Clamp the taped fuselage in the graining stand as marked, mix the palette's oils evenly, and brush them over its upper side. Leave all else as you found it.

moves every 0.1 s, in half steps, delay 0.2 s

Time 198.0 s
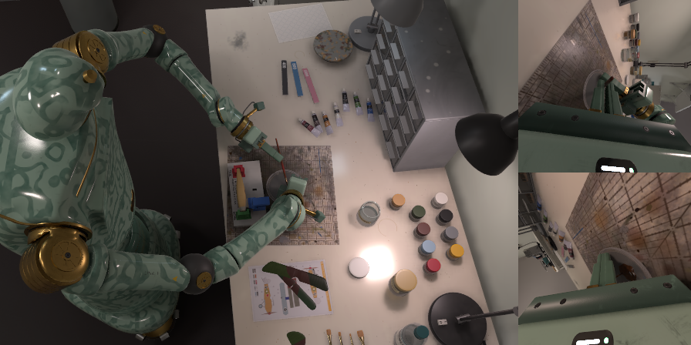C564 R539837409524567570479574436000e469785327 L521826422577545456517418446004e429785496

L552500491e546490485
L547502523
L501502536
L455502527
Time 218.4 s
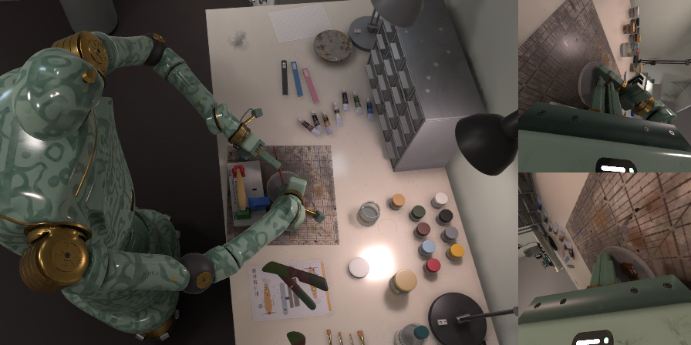C564 R539837409524567570479574436000e469785328 L524825416577546456518418446004e431789491

L436502504
L474502481
L523500469
L556502485
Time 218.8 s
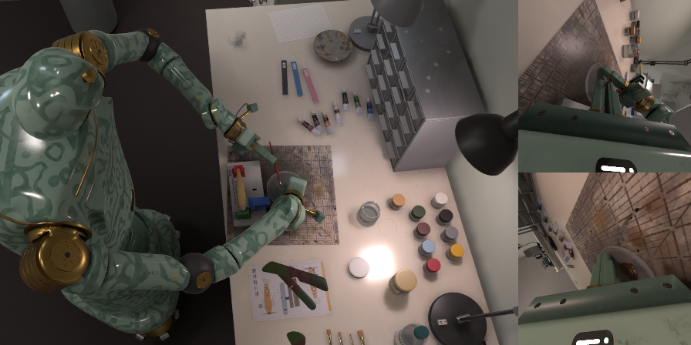C564 R539837409524567570479574436000e469785328 L517825420577546456518418446004e424789495

L558500509
L511500522e506484514
L465502523
L462502515
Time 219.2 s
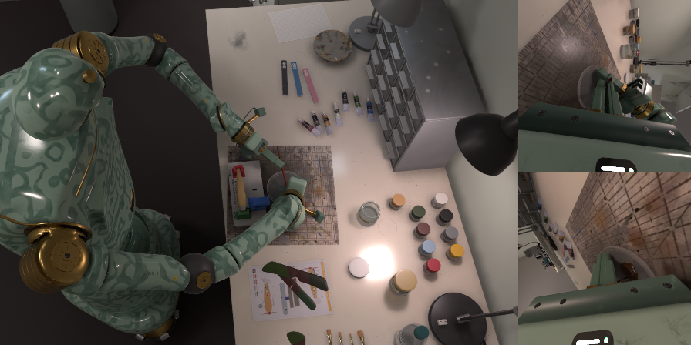C564 R539837409524567570479574437000e469785328 L525825417577546456518418446004e431789491

hold
hold
hold
L500502500
